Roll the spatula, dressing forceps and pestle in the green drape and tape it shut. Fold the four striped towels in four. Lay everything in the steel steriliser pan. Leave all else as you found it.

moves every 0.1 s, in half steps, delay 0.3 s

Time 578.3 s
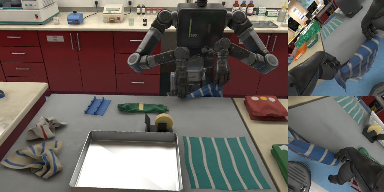C530 R558672558499596528502528404059t515510624i521584625m504584626r488584621l472586609e492645602 L608662562500600500509500600000t515448620i529448624m503442625r488449622l472447609e684642587

R501504503
R500504504
R500506504
Ri499500501
R499504502
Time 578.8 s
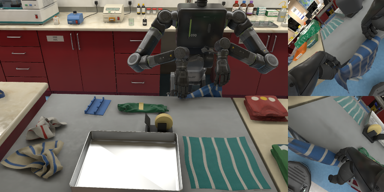C530 R558672558499596528502528404059t515510624i521584625m504584625r487584621l472586609e492645602 L608662562500600500509500600000t515448620i529448624m503442625r488449622l472447609e684642587

hold
hold
Ri500501500
hold
hold
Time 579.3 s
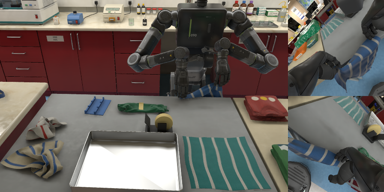C530 R559672558500596527502527404058t515510624i521583626m504584625r487584621l472586609e491645602 L608662562500600500509500600000t515448620i529448624m503442625r488449622l472447609e684642587

hold
hold
Ri500502500m500501500
hold
R498506496 L501500494
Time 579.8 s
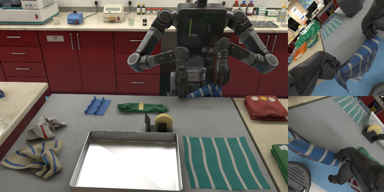C530 R559672558500596527502527404059t515510624i521583626m504584625r487584621l472586609e491645602 L608662562500600500509500600000t515448620i529448624m503442625r488449622l472447609e684642587

R497506489 L501504487
R496506479 L501508478
R495504472i500504500 L502510469
R494506462i500505500 L504512461
R493506457i500506500 L505512455
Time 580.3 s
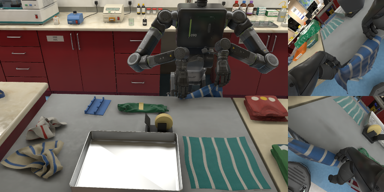C530 R558672557499596528502528404057t515510624i521581625m504583625r487584621l472586609e492645601 L608663560500600500509500600000t515448620i529448624m503442625r488449622l472447609e685641587

R494506455500500500500 L505512452500502500500e510488494
R495506453i501507500m500503500 L503512451e508486493
R495506453i501508500 L500510452e504490493
R495506453 L500506452e500492493
R495508453i500508501m500503501 L497506452497500501500e498494492
